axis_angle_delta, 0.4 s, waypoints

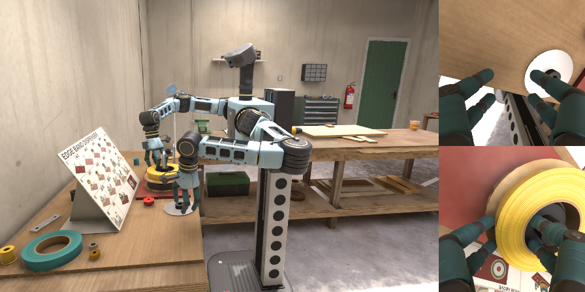R 458 49 920, -13 16 -98, -60 77 21, 42, tips 19 -29 130, 19 29 131, -19 30 131, -19 -28 130. L 338 390 908, 9 -20 -98, 39 -90 22, 44, tips 18 30 131, 19 -30 131, -19 -30 131, -19 30 131. Base. Camera 336 1197 1322, -13 -96 -26, -99 13 2

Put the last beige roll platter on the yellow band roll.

right position: 0.0 0.0 0.5; rotation: 0.34 0.13 0.93 0.5; gripper: 5.0; thumb: 0.0 -0.4 0.0; index: 0.0 0.4 0.0; middle: 0.0 0.4 0.0; ring: 0.0 -0.5 0.0
left position: 0.0 0.0 0.0; rotation: 0.30 0.26 0.92 0.6; gripper: 4.4; thumb: 0.0 0.0 0.0; index: 0.0 0.0 0.0; middle: 0.0 0.0 0.0; ring: 0.0 0.0 0.0
